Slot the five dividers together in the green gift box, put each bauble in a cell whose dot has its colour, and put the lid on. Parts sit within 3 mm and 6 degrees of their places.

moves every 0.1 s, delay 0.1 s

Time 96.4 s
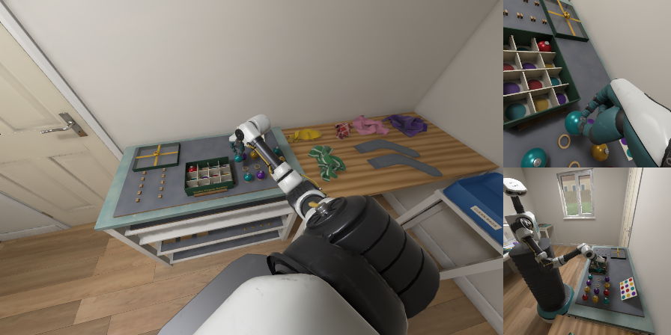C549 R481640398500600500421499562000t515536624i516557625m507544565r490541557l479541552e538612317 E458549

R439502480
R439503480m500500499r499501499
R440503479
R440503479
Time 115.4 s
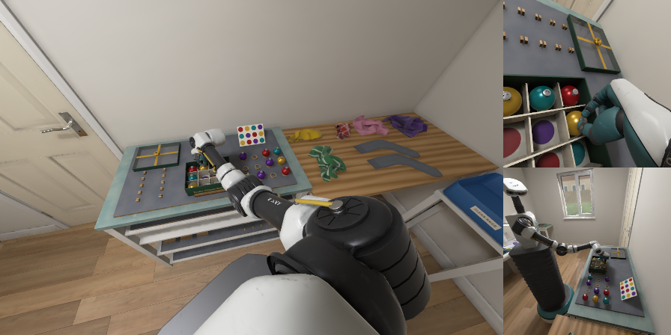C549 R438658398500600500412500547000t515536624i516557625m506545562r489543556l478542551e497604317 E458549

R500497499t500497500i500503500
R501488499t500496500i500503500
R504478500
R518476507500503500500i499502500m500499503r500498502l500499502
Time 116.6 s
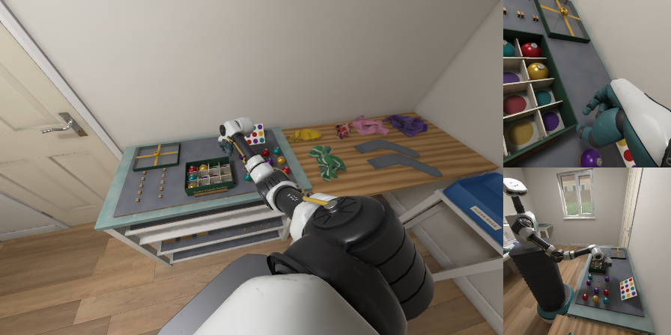C549 R471651412500600500421500562008t515530624i515563625m507544571r490540564l479539558e517606323 E458549

R548503520500508500500m500500502r500500502
R536510514500506500500m500500502
R520515506
R506512501m499500501
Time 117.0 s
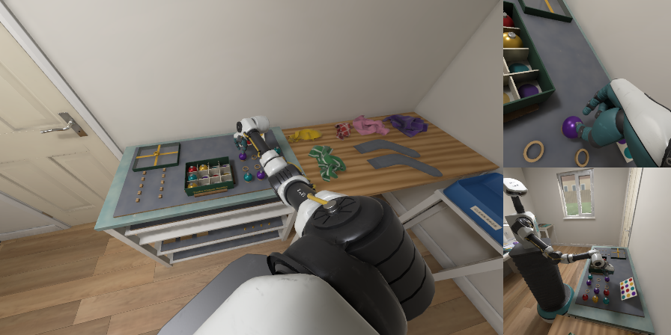C549 R487654419499600500427500568008t515530624i515563625m507544573r490540566l478539560e526603327 E458549

R501504499
hold
hold
hold
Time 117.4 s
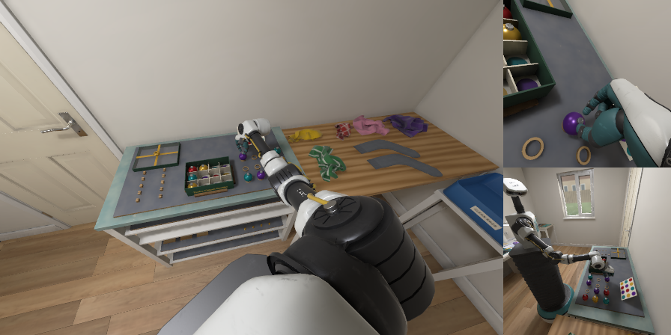C549 R488656420499600500427500569008t515530624i515563625m506544574r490540566l478539560e527603327 E458549

R500503498t500504500i500496500
R500507498
R499507498i500495500
Rt500503500i501495500
Rt500501500i500499500
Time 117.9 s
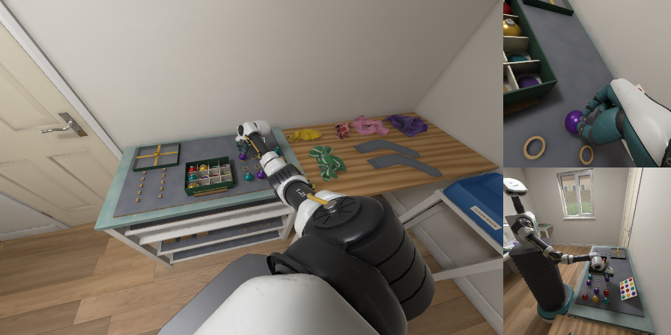C549 R488659420499600500427500569003t515534624i516560625m506544574r490540566l478539560e526603327 E458549

Rt501504499i501496499
Rt501508498i501492497m500500497r500500497l501500497
Rt501512496i502488495
Rr500500497
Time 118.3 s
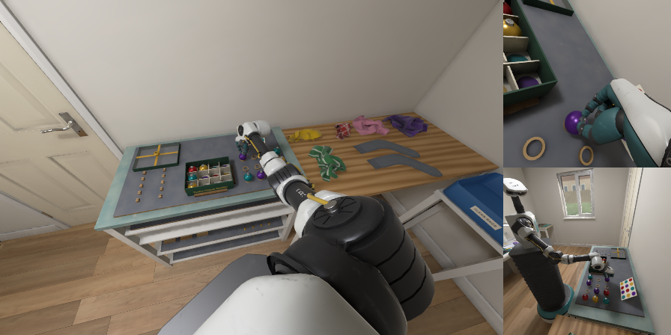C549 R488659420499600500427499569002t515534624i516558626m506544573r490540565l479539559e526603327 E458549

R501497497t501512496i502487495m501500497r500500497l501500497
R501488497i502488496
R500476497m500500497r500500497
R494461495m500500497r500500497l500500498
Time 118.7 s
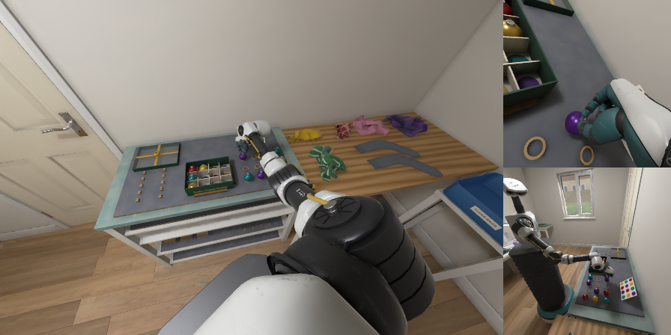C549 R488658419500600500427500568000t515535624i516557625m507544569r490540561l479539555e527603327 E458549

R486454489
R474461479500498499500m500500497r500501498l500501498
R463477470500495499500
R455490465500494500500m500500497r500501498l500501499
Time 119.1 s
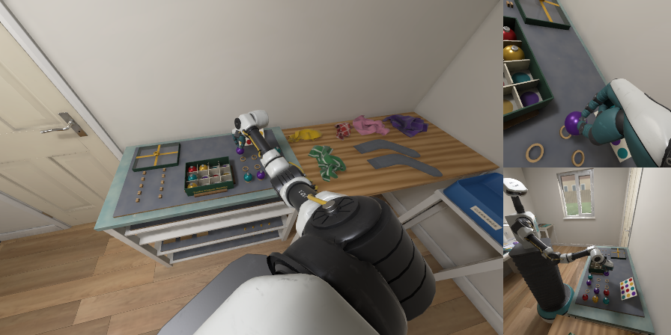C549 R483643416500600500427500568000t515535624i516557625m507544566r490540558l479540553e528605326 E458549

R453494464500494500500
R454496464499495500500
R454497463499495500500m500501499r499501499l500501499
R454497463500495500500
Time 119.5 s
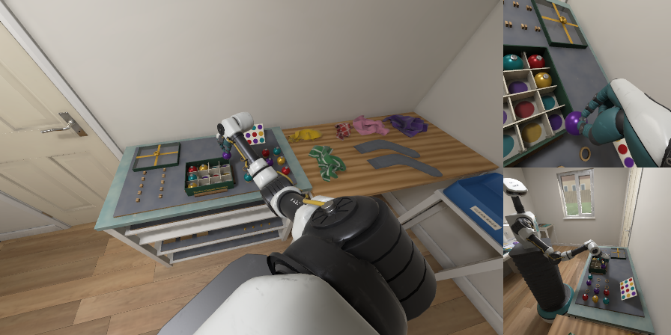C549 R466641403500600500422500562000t515535624i516557625m507544564r490541557l479541552e519610319 E458549

R453498463500495500500
R454499464500495500500r500502499
R457502467500495500500
R470510476
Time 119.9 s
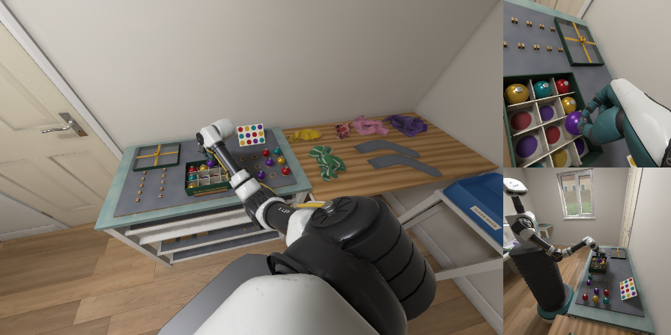C549 R449641390500600500418500557001t515535624i516557625m507545563r490542556l478541551e506614311 E458549

R484517487
R495514495
hold
R500499499
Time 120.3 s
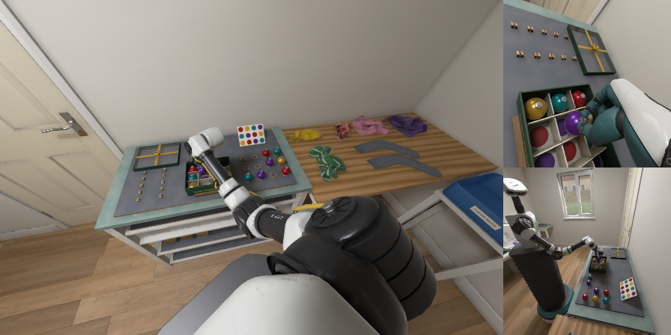C549 R441646384501600500416501555001t515535624i516557625m507545563r490543556l478541551e501615306 E458549

hold
hold
R499505499
R499512500
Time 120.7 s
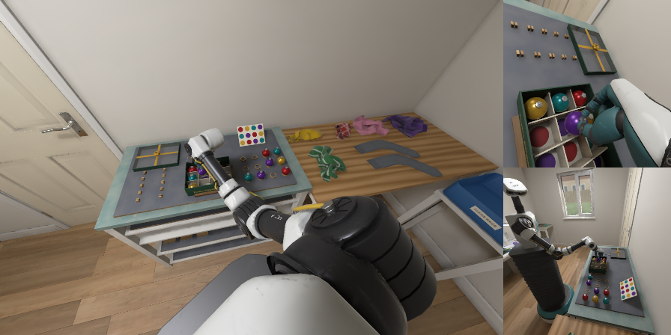C549 R441647384500600500416500555001t515535624i516557625m507545563r490543556l478541551e501615306 E458549

R499520499
R499522499
R500520498
R500514499
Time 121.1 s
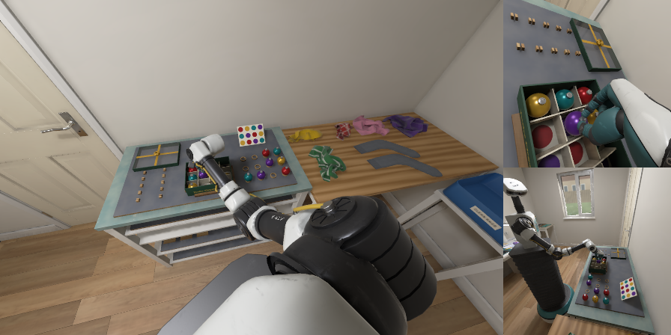C549 R440655384500600500416501555001t515535624i516557625m507545563r490543556l478541551e501615305 E458549

R500506499
hold
R500499498
hold
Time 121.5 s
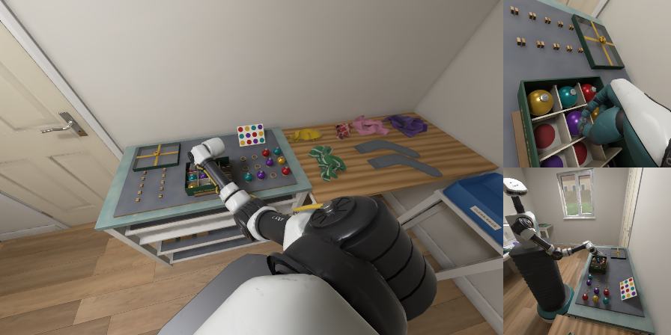C549 R440658384500600500416500555001t515535624i516557625m507545563r490543556l478541551e501616305 E458549

hold
hold
R500499499t501509497i501491497
Rt500503499i500497499
R500499499t500499500i500501500
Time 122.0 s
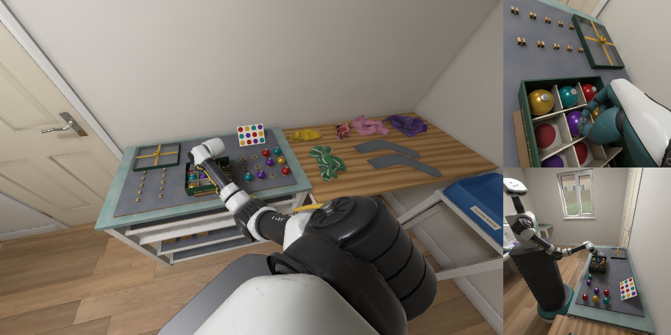C549 R440658384500600500416500555001t515535624i516557625m507545563r490543556l478541551e501616304 E458549

R500497499t500497500i500503500
R501488499t500497500i500503500
R504478501
R518475509500502500500i499502500m500499503r500498502l500499501
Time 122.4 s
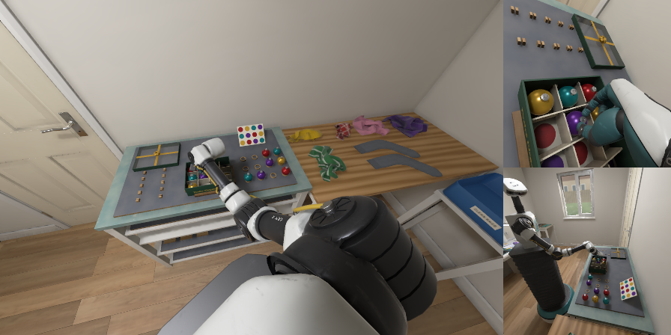C549 R440657384500600500416500555005t515533624i516560625m507545563r490543556l478541551e501616305 E458549

R535482517500504500500t500499500i499502500r500499504l501497503
R548491524500506500500m500499507r500497505l501498505
R552496527500507500500t500499501i500501500m500500505r500499506l500499503
R552498527500507500500m500500503l500500502
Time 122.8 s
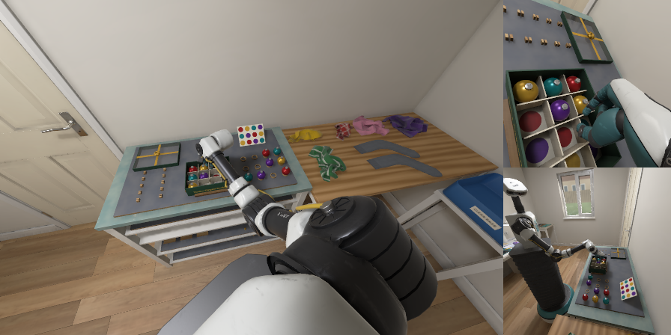C549 R451651390500600500419500559007t515532624i515563625m507544567r490541559l479539554e510616309 E458549

R551499526500506500500m500500502r500500504l500500502
R551498526501506500500m499500502r500500502
R552498526501506500500r500500502l501500502
R551499526500507500500m500500502r500500502l501500502
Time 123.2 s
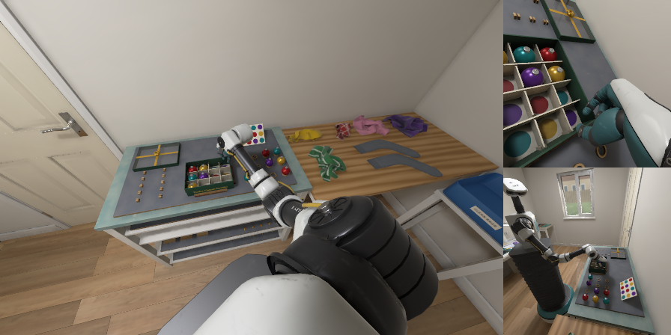C549 R471651401500600500424500565008t515531625i515563625m507544571r490540564l478539557e524614315 E458549

R552499526500507500500m500500502
R552499527500507500500m500500502l500500502
R552499527500506500500m500500502l500500501
R551498526500506500500
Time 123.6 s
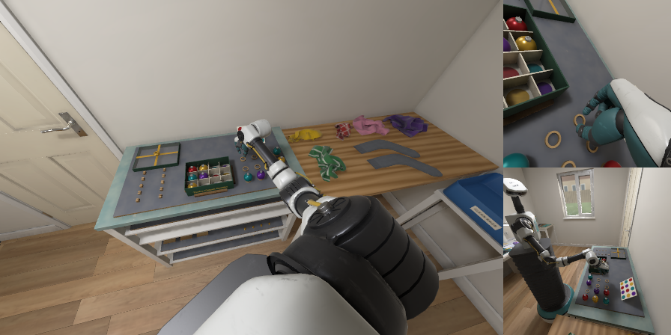C549 R491651411500600500430500572008t515531625i515563625m506544573r490540566l479539559e537609321 E458549

R551498526501507500500
R551499526501507500500
R548502524501507500500
R534508517
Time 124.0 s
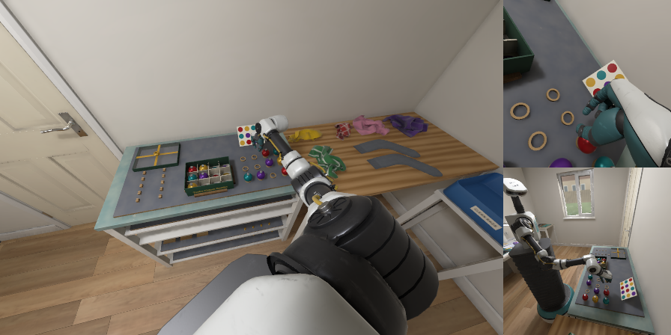C549 R510651422500600500437500578008t515531625i515563625m506544574r490540566l479539560e545602326 E458549

R520515509
R506512502
hold
hold
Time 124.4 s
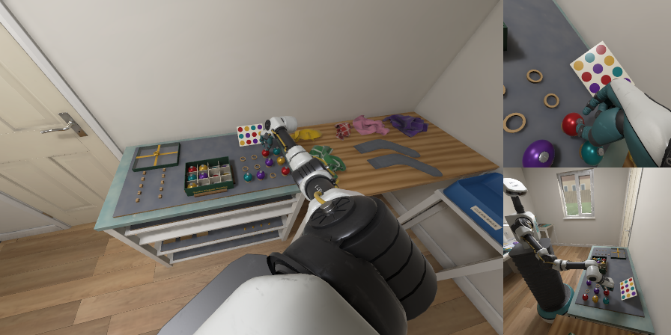C549 R520656427500600500440500580008t515531625i515563625m506544574r490540566l479539560e544599329 E458549

hold
hold
R501503497t500506500i500495500
R501507497
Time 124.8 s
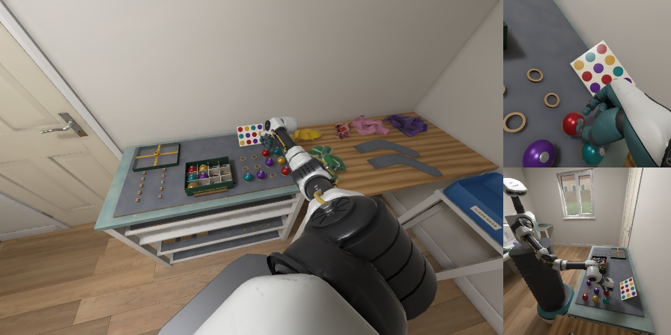C549 R520656427500600501440499580008t515531625i515563625m506544574r490540566l479539560e544599329 E458549

R501506497t500506500i500495500
R500501498t500506500i501495500
Rt500505498i500496499r500500499
Rt501509496i502492497m500500498r500500497l500501498
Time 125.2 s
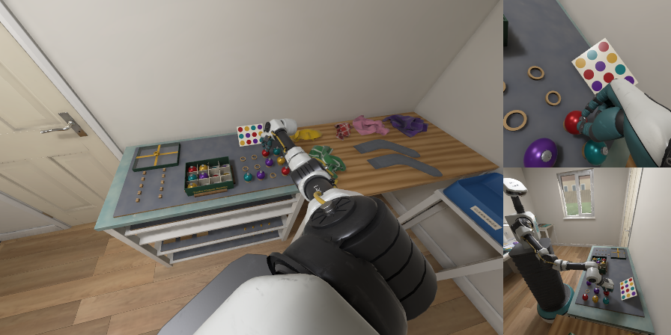C549 R520658427500600501440499580001t515536626i516559626m506544574r490540566l479539560e543599329 E458549

Rt501514495i502487495m500500497l501500497
Rr500500497l501500497
Rt501513496m500500497r500500497l501501497
R500497498m500500497r500500497l501500498
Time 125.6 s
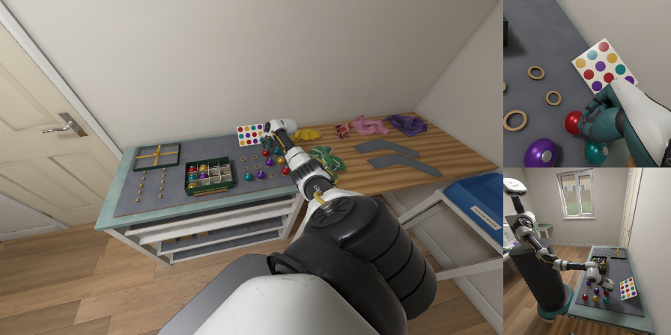C549 R520658427500600501440499580000t515537624i516558626m506544572r490540563l479539557e543599329 E458549

R500488498m500500497r500500497l500500498
R499475497m500500497r500500497l500500498
R494460493
R485453487m500500497r500501497l500501498
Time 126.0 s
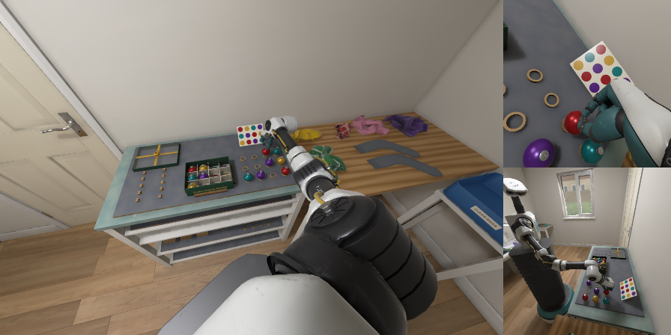C549 R520653426500600501440499580000t515537624i516558625m507544568r490540559l479540554e545599328 E458549

R472462478500497500500
R461478470499494500500m500500497l500501498
R453491465499493500500
R451496464499493500500m500501497r499501499l500501499
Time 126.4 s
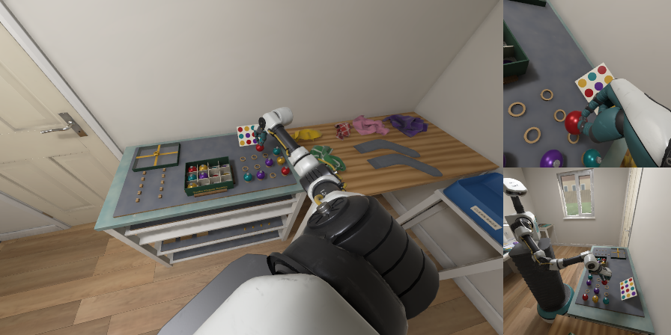C549 R509642418500600501436500577000t515537624i516558625m507544565r490541557l478541552e551601325 E458549

R452498464500494500500
R452498464500494500500
R452498464500494500500r500502499
R451497464499493500500
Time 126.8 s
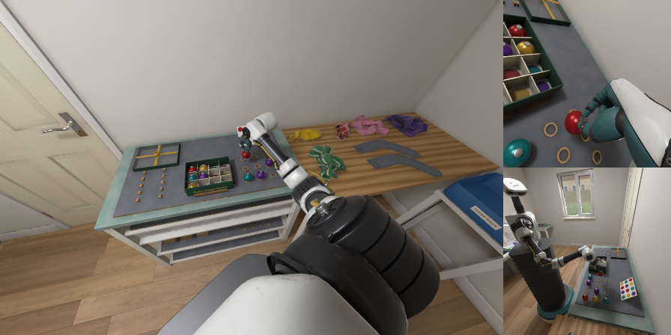C549 R491641405500600501430500572000t515537624i516558625m507545563r490542556l478542551e545609319 E458549

R451498464499493500500
R452497465500494500500
R452498464500494500500
R452497463500494500500
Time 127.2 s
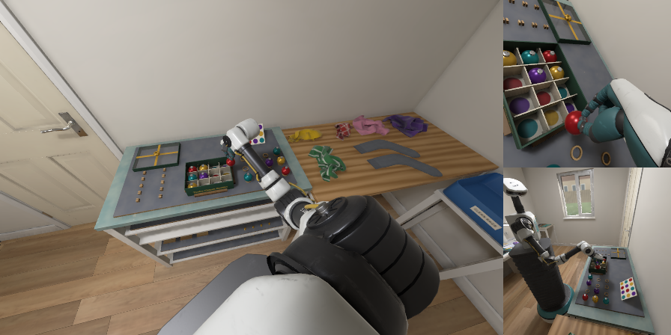C549 R472641392500600500424500565000t515537624i516558625m507545563r490543556l478542551e532616313 E458549

R452498464500494500500
R453498464500494500500
R453500465500493500500
R456503466500493500500
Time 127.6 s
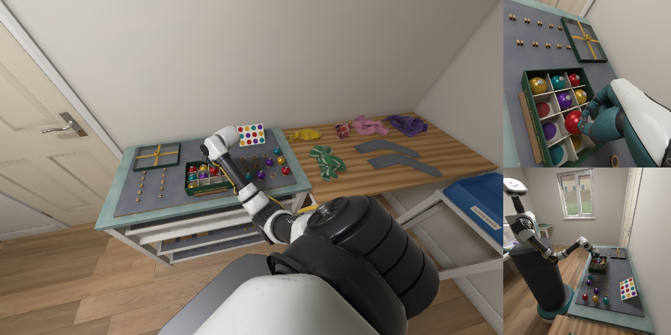C549 R454641379500600500419500559000t515537624i516558625m507545563r490543556l478542551e515621304 E458549

R469511476
R483516486
R495514495
R499506498t503512496
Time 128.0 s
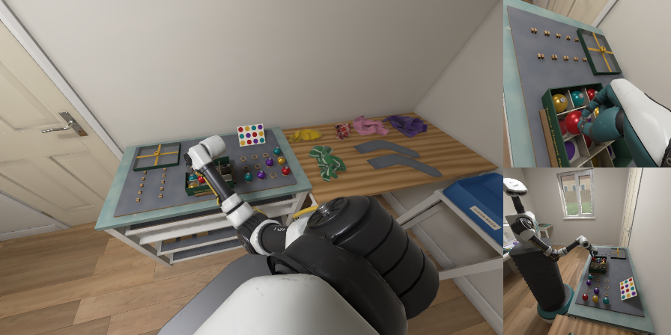C549 R444646371501600500417501555000t515537624i516558625m507545563r490543556l478542551e504621296 E458549

hold
hold
hold
R500505499
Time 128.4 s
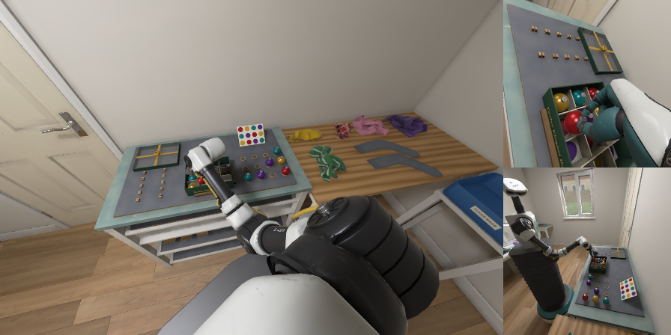C549 R443647371500600500417500555000t516537624i516558625m507545563r490543556l478542551e503622295 E458549

R500512499
R500520499
R500522499
R500520499
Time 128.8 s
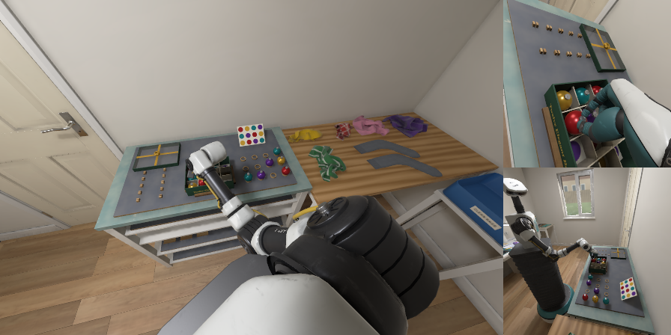C549 R443652371501600500417501555000t516537624i516558625m507545563r490543556l478542551e504622294 E458549

R500514499
R500506499
hold
hold
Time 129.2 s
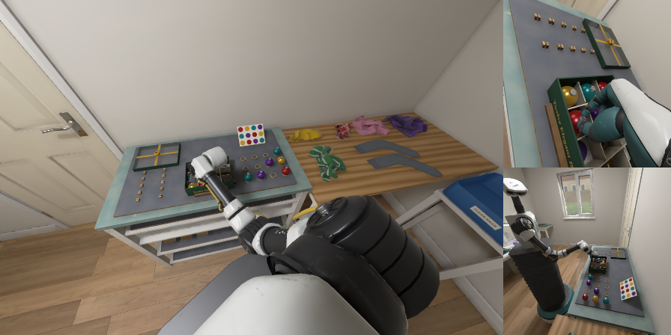C549 R443658371500600500417500555000t516537624i516558625m507545563r490543556l478542551e505623293 E458549

hold
R500499499t500506498i501494498
R500500499t499500500i500499500
Rt500498500i500502500
R500498499t501496500i500504500
R500488499t500494500i499505500m500500502r500499502l500499501
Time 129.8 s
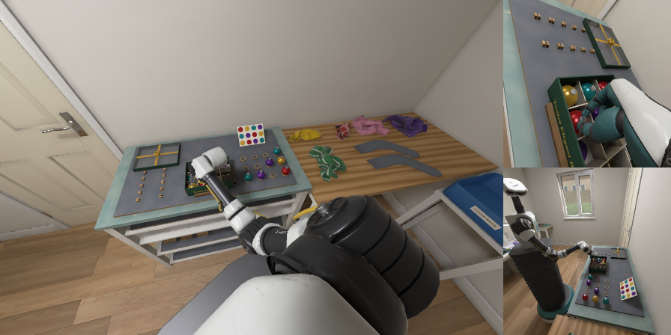C549 R443658371500600500417500555002t515535625i516559626m507545563r490543556l478542551e505623293 E458549

R503479499i499504500m500497504r500496503l501497503
R518476503t499498500m500500505r500499505l501498505
R536482507m500498505r500499504l500499503
R550490511i500499500m500500506r500501505l500500502
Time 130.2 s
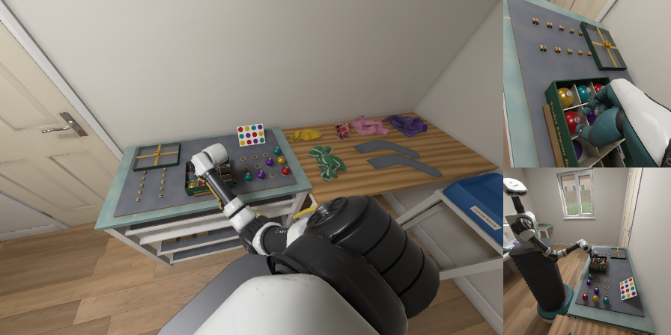C549 R445653372500600500417500555009t515530625i515564626m507543566r490540559l479539554e507623294 E458549

R554495512i500499500r500499505l500500502
R556499512m499501504
R554500512m499500502r500500502
R554500512m500500502r500500501l501500502
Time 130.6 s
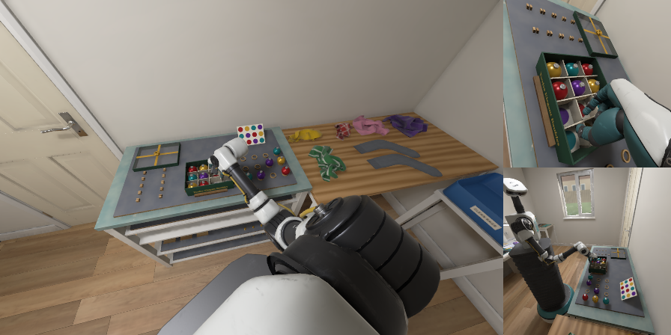C549 R465651376500600500417500555008t515530625i515564626m507543572r490540565l478539557e526624300 E458549

R554500512
R554500512
R551503511l500500501
R537510507l500500501
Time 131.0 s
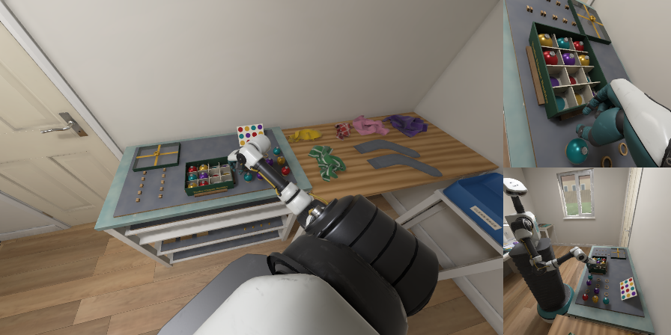C549 R485651381500600500416500555008t515530625i515564626m507543574r490540566l479539559e552618305 E458549

R520515504
R506512501
R500505500500500500500
R499500499
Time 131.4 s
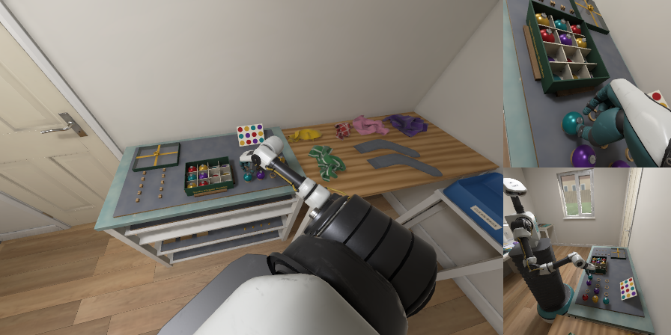C549 R495656383500600500417500555008t515530625i515563626m507543574r490540566l479539559e562612306 E458549

hold
hold
hold
hold
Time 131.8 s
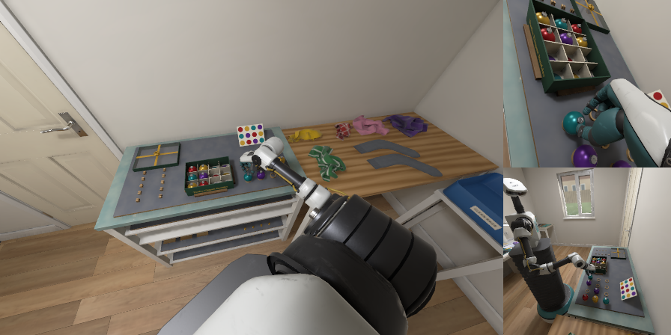C549 R496656383500600500416500555008t515530625i515563626m507543574r490540566l479539559e563612306 E458549

R498499500
hold
hold
hold
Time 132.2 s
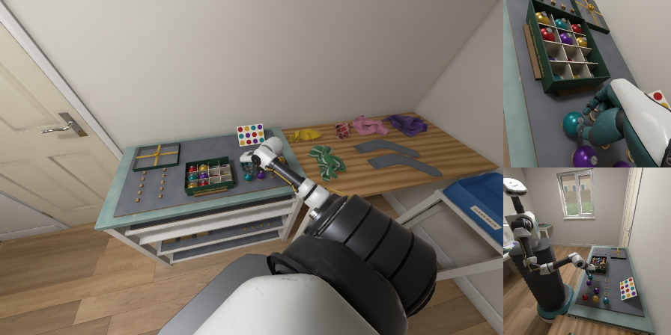C549 R495656383500600500416500555008t515530625i515563626m507543574r490540566l479539559e562613306 E458549

R500503499t500506500i501494500
R500507498
R500507498t500506500i501494500
Rt500506500i501494500
Rt500504498i500495498
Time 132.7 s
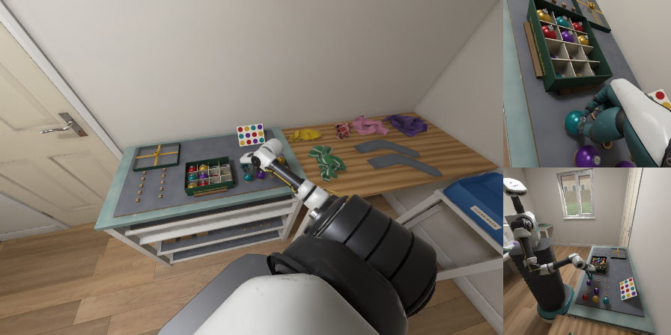C549 R495658383500600500416500555001t515535625i516559626m507543574r490540566l479539559e561614305 E458549

Rt501509496i501491496m500500498r500500498l500500498
Rt501513495i502486494m500500497r500500497
Rt502513496m500500497l501500497
Rm500500497r500500497
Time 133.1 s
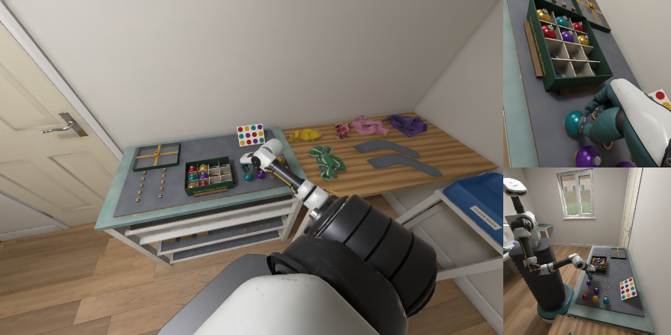C549 R495659383500600500416500555000t515536624i516558626m507543572r490540564l479539558e561614305 E458549

R500498499m500500497r500500497l501501498
R500489499m500500497l500500498
R499477499m500500497r500500497l500500498
R492462502
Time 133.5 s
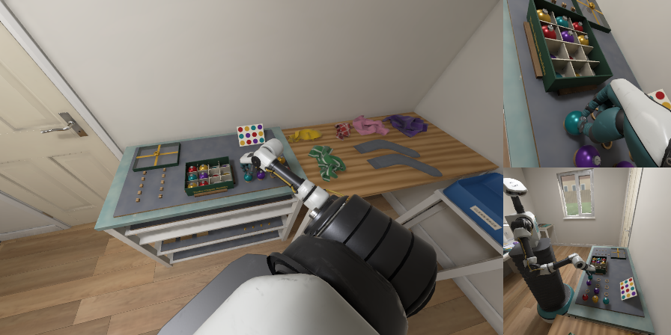C549 R496658383500600500416500555000t515536624i516557625m507544569r490540561l479540555e562613306 E458549

R484455505t501512496m500500497r500501497l500501498
R469462511500498500500
R456476516500497500500m500500497l500501498
R447490518500496500500m500501498r499501498
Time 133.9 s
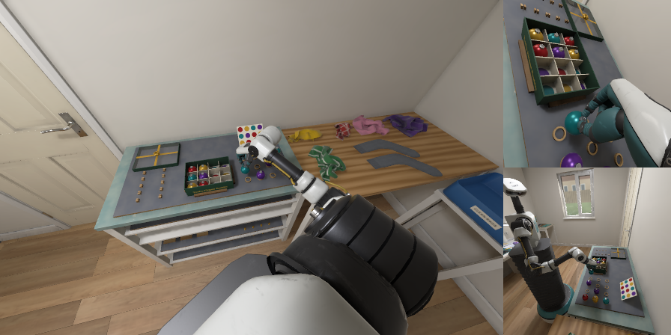C549 R490644386500600500416500555000t515536624i516557625m507544566r490541558l479540553e558611311 E458549

R444495519500497500500
R445497519500497500500
R445497519500497500500m500501499r500502499l500501499
R447499518501497500500
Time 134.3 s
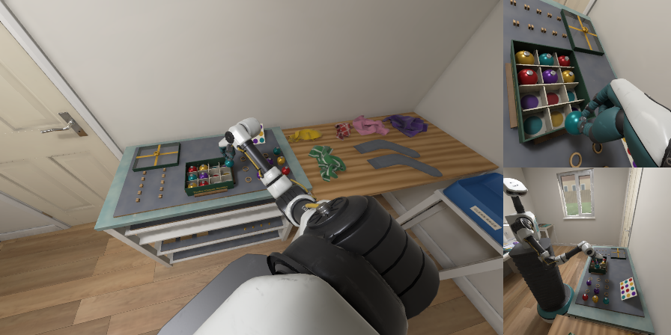C549 R471641393500600499414500551000t515536624i516557625m507545564r490542556l478541552e530614315 E458549

R451502516501497500500
R465510511
R481515506501499500500
R495514501
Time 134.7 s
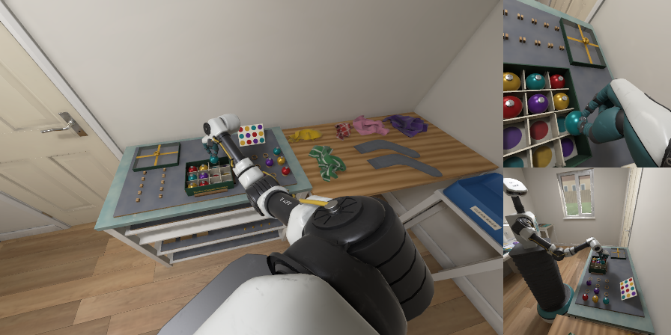C549 R452643400500600499412500547000t515536624i516557625m507546563r490543556l478542551e508607320 E458549

hold
hold
hold
hold
